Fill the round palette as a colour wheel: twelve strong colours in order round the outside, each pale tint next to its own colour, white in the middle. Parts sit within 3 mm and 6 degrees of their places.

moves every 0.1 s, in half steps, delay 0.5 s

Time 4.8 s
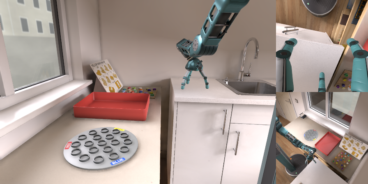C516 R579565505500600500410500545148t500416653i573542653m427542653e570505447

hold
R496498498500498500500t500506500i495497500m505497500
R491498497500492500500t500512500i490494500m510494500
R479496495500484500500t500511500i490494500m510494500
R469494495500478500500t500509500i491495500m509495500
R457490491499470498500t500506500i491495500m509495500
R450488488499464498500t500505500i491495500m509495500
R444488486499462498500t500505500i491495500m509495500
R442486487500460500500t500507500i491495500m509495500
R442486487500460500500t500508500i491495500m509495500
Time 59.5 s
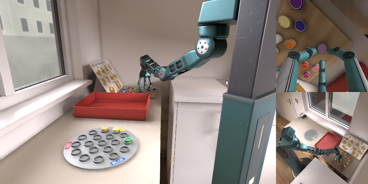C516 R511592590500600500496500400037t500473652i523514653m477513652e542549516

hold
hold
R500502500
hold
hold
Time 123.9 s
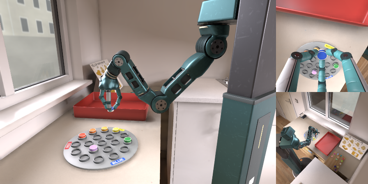C516 R463577440500600500590500457025t500479652i518511653m482510652e521570438

R522526395500474500500i490492495
R522534399497476500500i490491495
R520540413497480500500t500509496i489491494
R516544433500484500500t500508497i490491495
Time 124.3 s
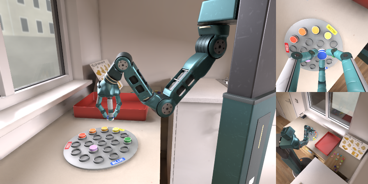C516 R467579417500600500597500475025t500479652i518511653m482510652e525570428

R511540456500490500500t500509496i489491494m509495496
R506534477498494501500t500508497i490491495m508495497
R501522492i490491495
R502512499i490491495
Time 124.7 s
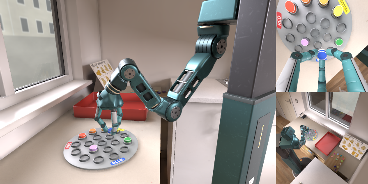C516 R471584396500600500600500493025t500479652i518511653m482510652e531571420

Ri490491495
Ri490491495
Ri490491495
R500506500i490491495
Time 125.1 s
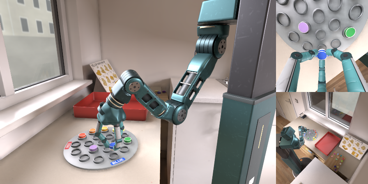C516 R473592387500600500600500500025t500479652i518511653m482510652e534573419

R498518501i490491495
R498526501i490491495
R500526503i490491495
R501520502i490491495
R500512500i490491495
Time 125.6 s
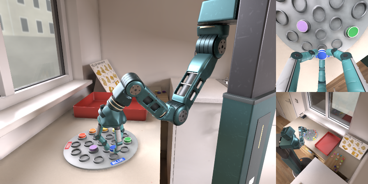C516 R473593387500600500600500500025t500479652i518511653m482510652e535574419

R500508500i490491495
Ri490491495
Ri490491495m508495496
R500500500t500509496i489491494
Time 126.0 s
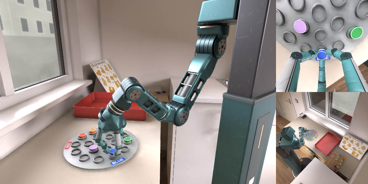C516 R473598388500600500600500500025t500479652i518511653m482510652e536575420

Ri490491495
Rt500504498i495495497m504498498
Rt500499500i499500500m500500501
R500498500i501500500m499500500
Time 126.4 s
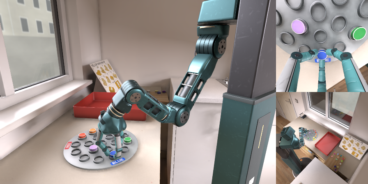C516 R473599387500600500600500500025t500479652i518510653m482510652e537576421

Rt500499500i501501500m499501500
Rt500498500i502501500m498501500
Rt500497500i502501500m497501500
Rt500496500i504502500m496502500
Ri503502499
hold
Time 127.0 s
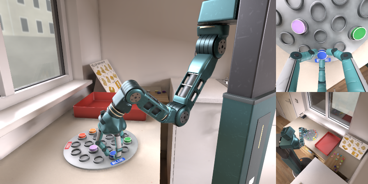C516 R473599387500600500600500500028t500478653i520511653m481511653e537576420

hold
R500496500
R501488502
R500474507
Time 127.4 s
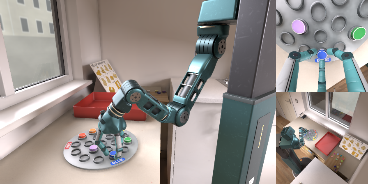C516 R473599387500600500600500500035t500474653i522513653m478513653e537576420

R496464515500504500500
R492454530500508500500
R487450548502512499500
R484448567502516499500
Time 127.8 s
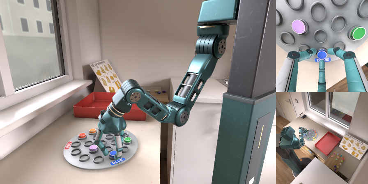C516 R473598387500600500600500500038t500473653i524514652m477513653e536575420

R479448585500522500500
R478456601500526500500
R477464606500528500500
R476474609500528500500
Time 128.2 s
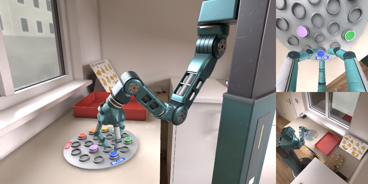C516 R472590393500600500600500495038t500473653i524514652m477513653e533573421

R477480611502528499500
R480486611502530499500
R480492611500530500500
R483496612500530500500
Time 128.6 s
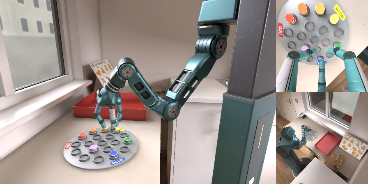C516 R467580412500600500598500478038t500473653i524514652m477513653e526571427

R487498614502530499500
R490500615502530499500
R494500614501528502500
R497500614501528502500
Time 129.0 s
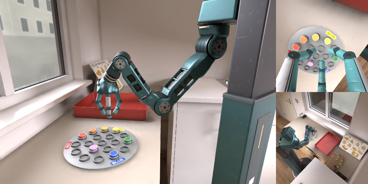C516 R463577435500600499591500458038t500473653i524514652m477513653e521569437

R501500614501528502500
R506500613502528499500
R510500612502528499500
R516500611500528500500
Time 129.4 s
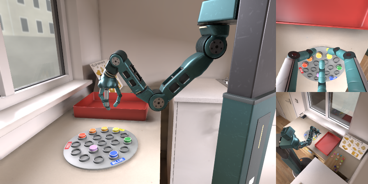C516 R460577458500600499580499440038t500473653i524514652m477513653e518568449

R522500612501528502500
R529498611501528502500
R534498608502528499500
R540500606502528499500
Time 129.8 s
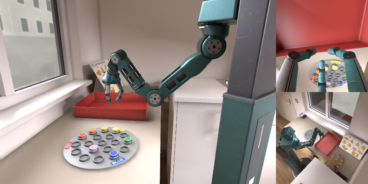C516 R461577482501600500567499426038t500473653i524514652m477513653e518567461

R544500606502528499500
R549500602500528500500
R555498600501528502500
R559500595501526502500
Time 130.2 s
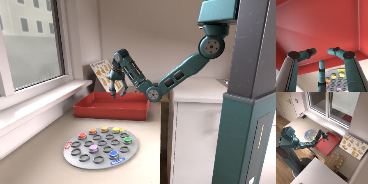C516 R466577504500600499551499414038t500473653i524514652m477513653e520565473

R562500593502526499500
R567500592502526499500
R570500590502528499500
R575500587500528500500
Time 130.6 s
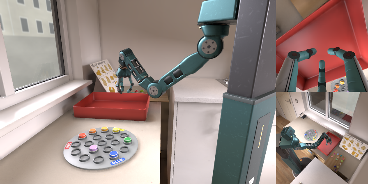C516 R476577526500600499532499405038t500473653i524514652m477513653e524564484

R577498586500526500500
R579500582500526500500
R579504579502526499500
R582508579502526499500
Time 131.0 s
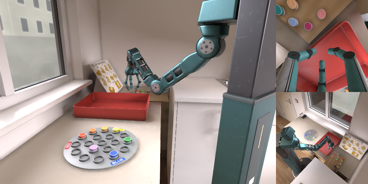C516 R490577545500600500514500401038t500473653i524514652m477513653e529562494

R583510577502524499500
R584514575500524500500
R585522573500524500500
R582528572503524500500
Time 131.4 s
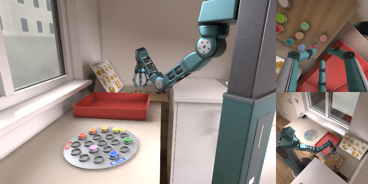C516 R506577562500600499495499400038t500473653i524514652m477513653e537560503

R577536566503520500500
R566542556502518499500
R551546542502514499500
R534542528502508499500
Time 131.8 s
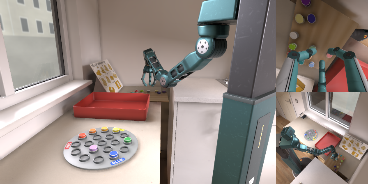C516 R523581577500600499478499403038t500473653i524514652m477513653e545557511

R518534515500504500500
R506522505
R501510502
hold
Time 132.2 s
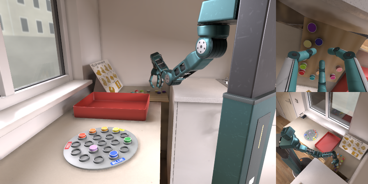C516 R536589589500600500465500406038t500473653i524514652m477513653e553556516

R500500500
hold
R500506500
R502516499
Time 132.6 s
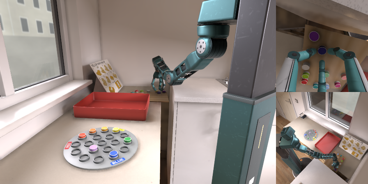C516 R539594591500600499464499407038t500473653i524514652m477513653e554556516

R503524498
R502524499
R500518500
R500510500
R500506500503500500500
hold
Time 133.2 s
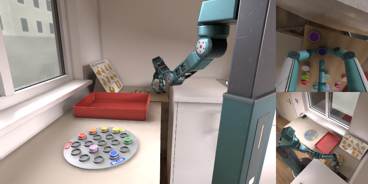C516 R539596591500600499464500407038t500473653i524514652m477513653e554557515

hold
hold
Rt500505500i496498500m505497500
hold
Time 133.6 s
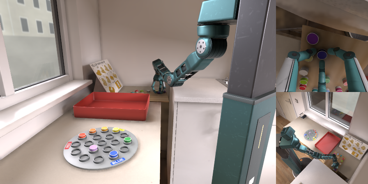C516 R539599591500600499464500407038t500473653i524514652m477513653e555558515

Rt500505500i496498500
Rt500505500i496498500m505497500
R500498500t500505500i496498500m505497500
Rt500502499i499499499m502499499
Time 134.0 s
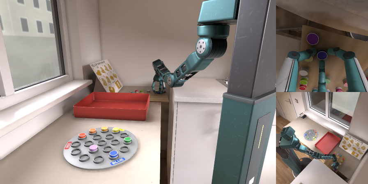C516 R539600591500600501464501407036t500474653i523513652m477513653e555559514

Rt500505497i493496497m507496496
Rt500509495i488493494m512493493
Rt500512495i486492493m514492492
Rt500511495
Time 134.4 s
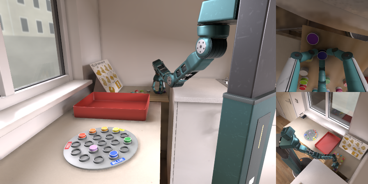C516 R539599591500600501464501407027t500479653i520512653m482511653e555559515

R499496498m513493493
R499486498
R494474495
R489464488500498500500
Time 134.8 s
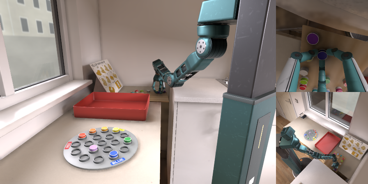C516 R539599591500600501464500407025t500480652i519511652m483510652e555559515

R480454478500494500500
R466448465499490498500
R450446449499486498500
R436450433500482500500
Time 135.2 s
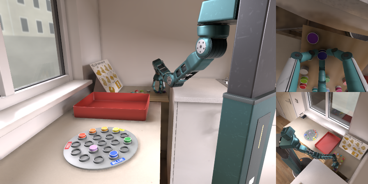C516 R539597591500600501464500407025t500480652i519511652m483510652e554558515

R426456422498478501500
R423464417498476501500
R421472414497474500500
R421482411499474498500
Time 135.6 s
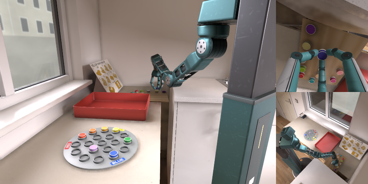C516 R532587584500600501470501405025t500480652i519511652m483510652e551559513

R421488411500474500500
R422494408498472501500
R425496406497472500500
R426498405497472500500
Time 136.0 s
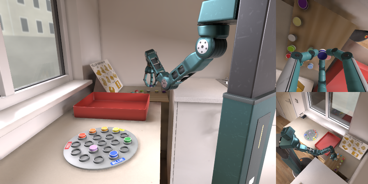C516 R517579567500600501486501401025t500480652i519511652m483510652e543562506

R429500405500472500500
R431502402500470500500
R435500399498470501500
R438500397498470501500
